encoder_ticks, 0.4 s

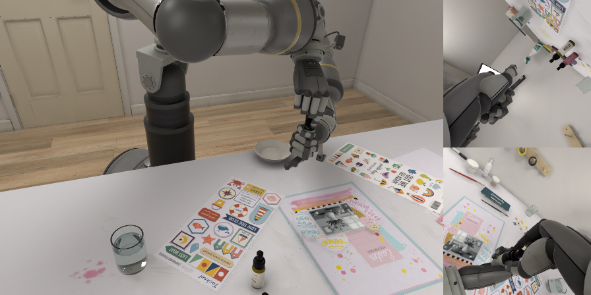R joints 89 37 -94 117 54 -113 134, 513 -148 981, -2 -1 -100, 54 -84 0, 9, tips 13 24 105, 13 55 106, 6 37 62, -8 34 55, -18 33 50. L joints 71 10 -111 67 -136 -45 114, 547 -195 921, 64 -76 12, 77 63 -10, 0, tips 45 -84 65, 20 -39 47, 4 -28 51, -10 -27 50, -24 -36 60. Torso joints 262. Camera 635 -760 1293, -40 74 -54, 88 48 0
3064,2464,981,3377,2666,764,3575,9,13,24,105,13,55,106,6,37,62,-8,34,55,-18,33,50,2859,2161,785,2811,505,1531,3341,0,45,-84,65,20,-39,47,4,-28,51,-10,-27,50,-24,-36,60,262

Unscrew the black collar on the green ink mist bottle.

3103,2575,923,3481,2549,997,3259,0,13,37,101,15,43,101,6,37,58,-8,34,52,-17,33,48,2860,2162,786,2813,505,1533,3341,0,46,-84,65,20,-40,46,4,-32,47,-10,-29,47,-24,-37,59,262
